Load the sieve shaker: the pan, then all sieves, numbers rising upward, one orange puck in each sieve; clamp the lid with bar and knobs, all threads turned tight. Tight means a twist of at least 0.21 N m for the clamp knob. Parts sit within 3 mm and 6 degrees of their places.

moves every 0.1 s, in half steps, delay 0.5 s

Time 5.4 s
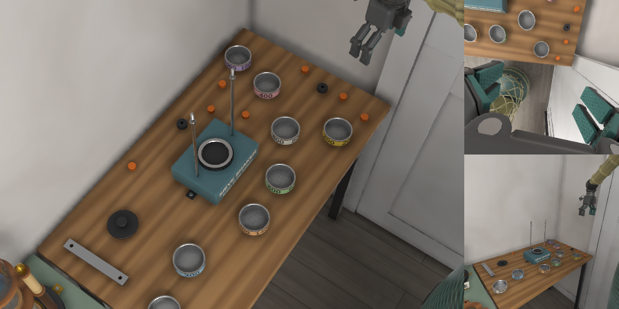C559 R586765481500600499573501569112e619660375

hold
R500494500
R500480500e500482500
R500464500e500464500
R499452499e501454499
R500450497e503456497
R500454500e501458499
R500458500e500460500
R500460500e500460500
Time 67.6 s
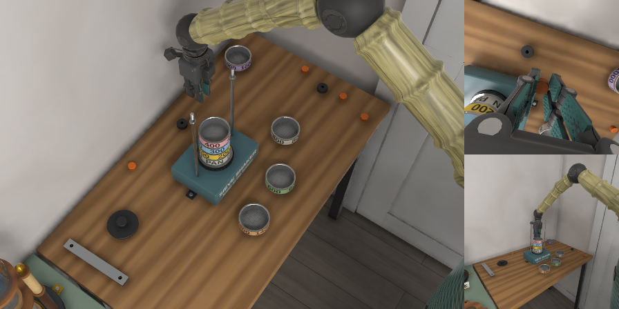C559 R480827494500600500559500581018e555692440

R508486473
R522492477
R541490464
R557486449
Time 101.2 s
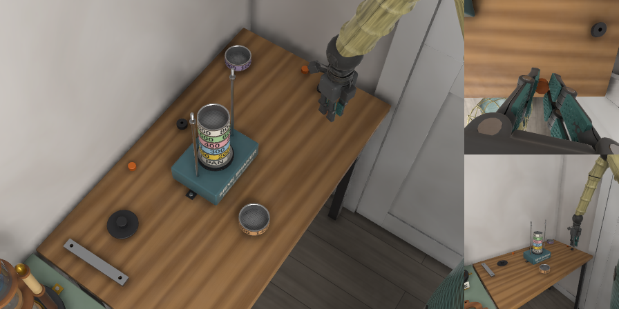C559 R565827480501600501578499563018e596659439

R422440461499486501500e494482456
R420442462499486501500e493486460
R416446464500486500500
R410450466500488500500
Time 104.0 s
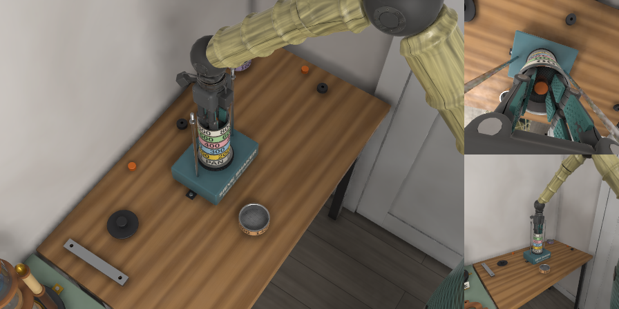C559 R493807460500600500559500581024e567665417

R491458514
R479462539
R474470560
R475486576
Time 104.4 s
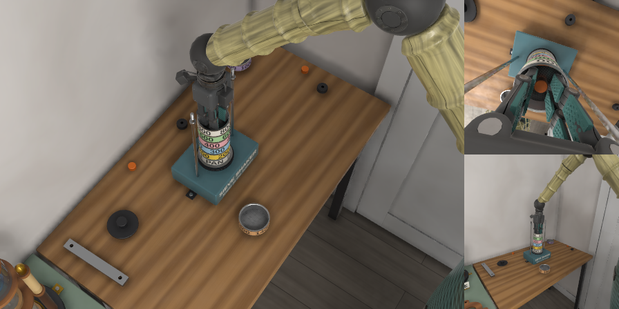C559 R493803461500600500558500581024e568663416

R484500584500500500509
R497518590
R510534595501500501538
R520546594
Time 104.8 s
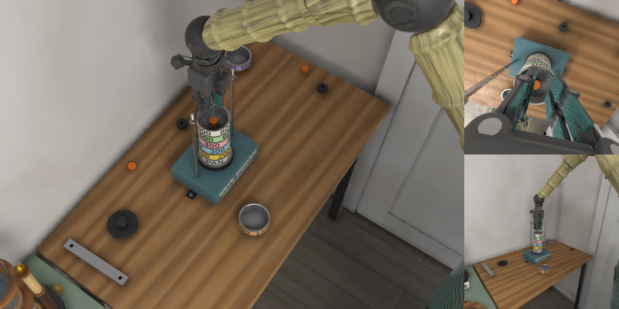C559 R490796466500600500558500581024e570662417

R526550591501500501540
R527556587501500501528
R530558584501500501520
R530562581
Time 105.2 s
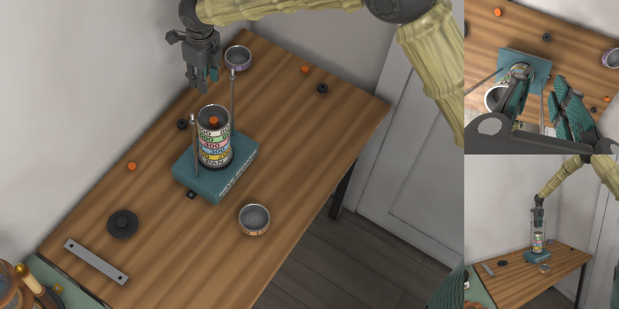C559 R488799488500600499558500581045e568672431

R532564580
R530566579
R529564577
R529564577
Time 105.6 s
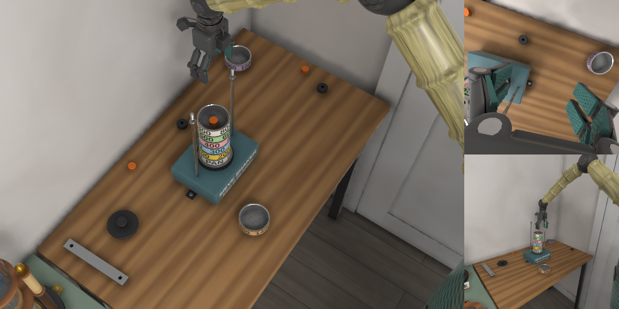C559 R493811507500600499558501581098e568682445

R530566576
R530568576501500499500
R529566574
R526564569
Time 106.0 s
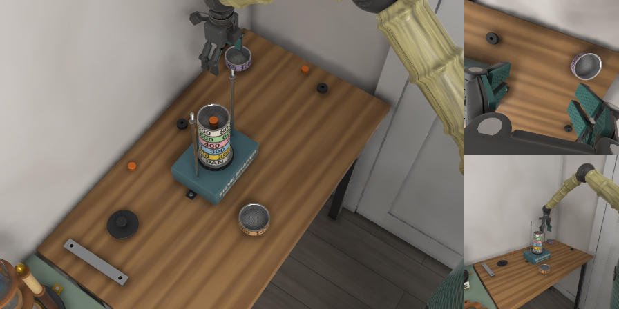C559 R500825525500600499558501581098e569695458

R522560559
R516548540
R508532520
R503514506
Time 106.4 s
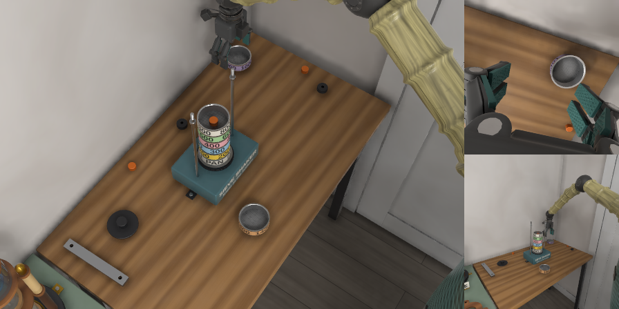C559 R505838540501600499558500581098e570707466

hold
hold
hold
hold
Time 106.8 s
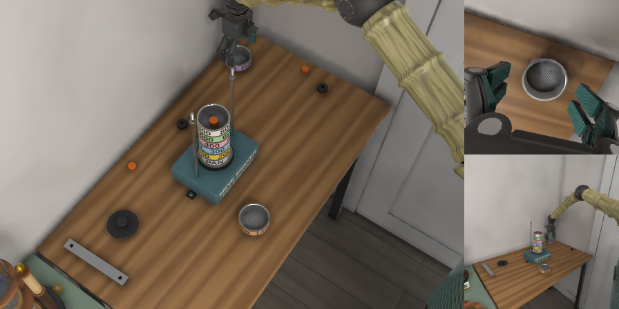C559 R510850552501600499558500581098e571722474

hold
hold
R501516499
R501534501500500500497
R501538501
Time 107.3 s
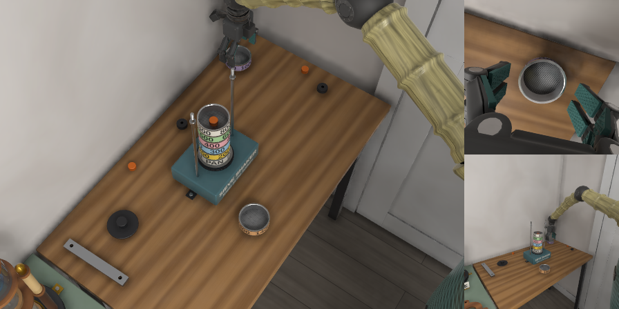C559 R510851552500600500559500581098e571724475

R500528500
R500512497
R500500497
hold
R501498499500500500473
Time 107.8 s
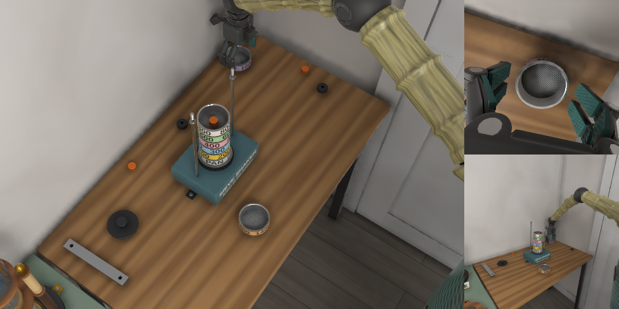C559 R510857552500600500559500581095e570728476

hold
R499498499
R499498499
hold
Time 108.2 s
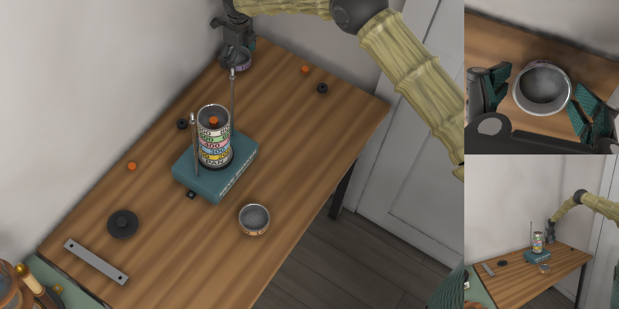C559 R510859552500600500559500581095e570729476

hold
R500492497
R497478494
R486460483
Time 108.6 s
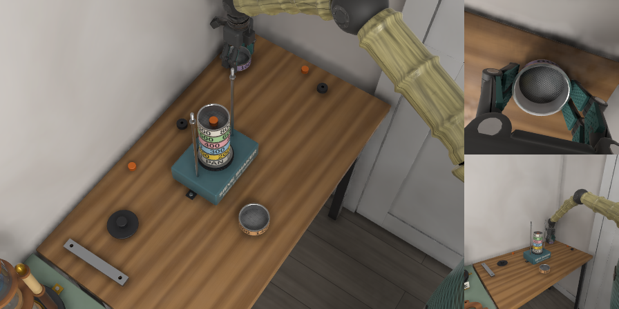C559 R510859552500600500559500581078e570729476

R471448467
R458440449
R448434439500500500500
R442432433
R441434432
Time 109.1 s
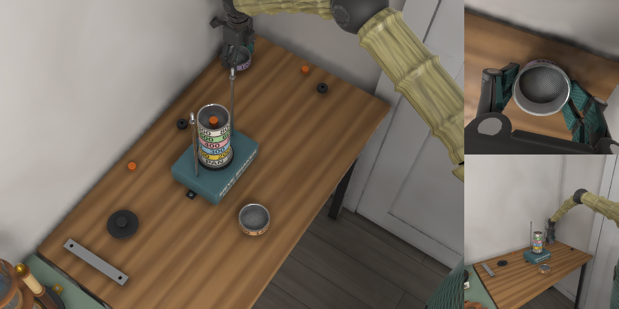C559 R510856552500600500559500581078e570726475

R443434430
R443436430
R443436428
R444436426
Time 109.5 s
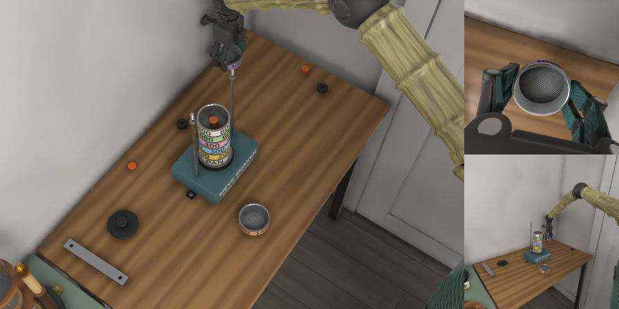C559 R500844541500600500559500581078e565714466

R445436425
R447436424
R451438422
R457438420
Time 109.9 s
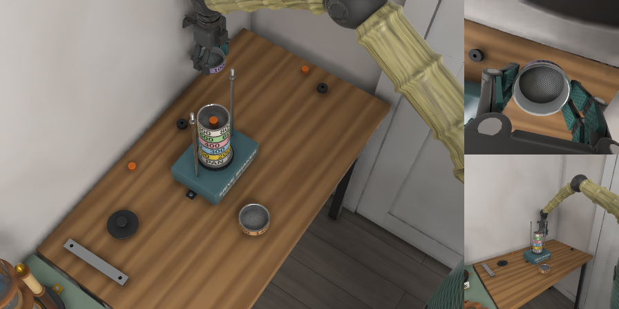C559 R489832528500600500559500581078e561706458

R468440414
R480440409
R500444407
R520452407
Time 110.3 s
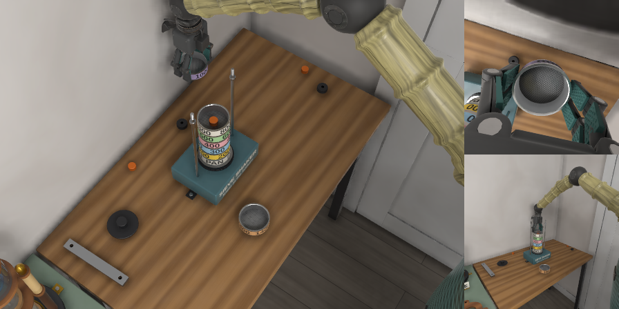C559 R476816509500600500559500581078e556694444

R541462412
R559472414
R569480421
R571486430
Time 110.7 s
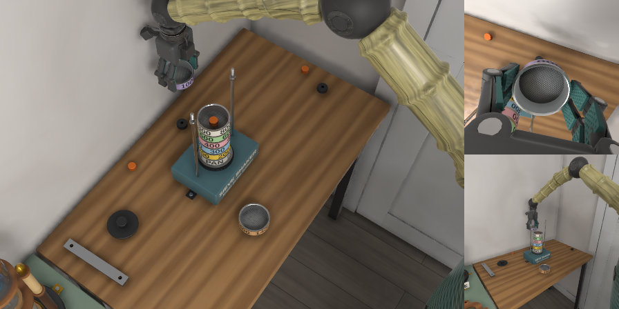C559 R470804491500600500558500581078e557682431

R564494445
R549500462
R532502478
hold
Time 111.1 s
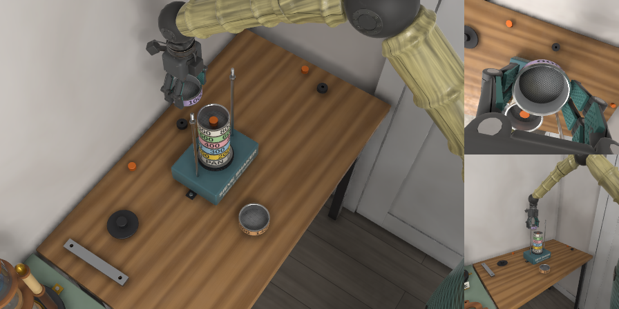C559 R480797471500600500558500581078e565667419

hold
hold
hold
R501500499
